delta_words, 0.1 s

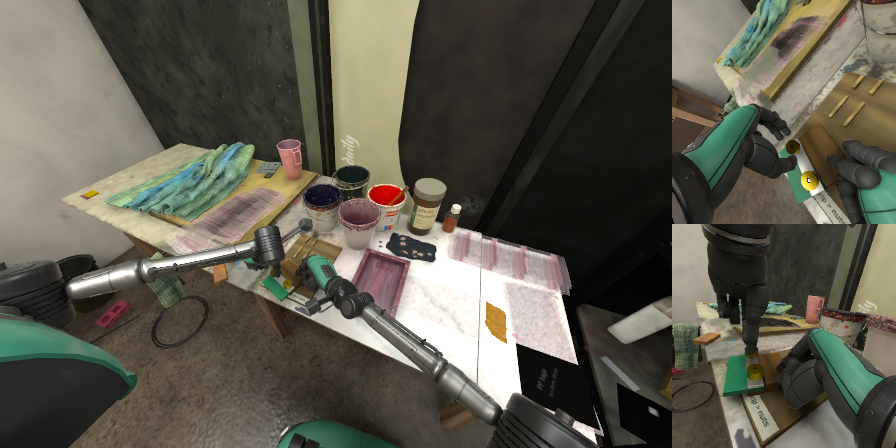R -129 562 385, -67 69 28, -17 -51 84, 0, tips 21 44 80, 17 51 125, 6 44 75, -10 40 66, -22 38 60. L -200 532 387, 2 100 0, 69 -1 -72, 33, tips 15 -23 125, 23 -72 126, 6 -71 125, -10 -40 66, -22 -39 59. Base. Camera 595, -3 69 73, 100 4 0

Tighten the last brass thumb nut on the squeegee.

R right 1 down 8 tipnear 1 tipright 1t500500500i499503500m500500500r500500500l500500500 L left 2 down 9 away 3 tipnear 1 ccw 11 close 1t500500500i500500500m500500500r500500499l500500500 B500500500
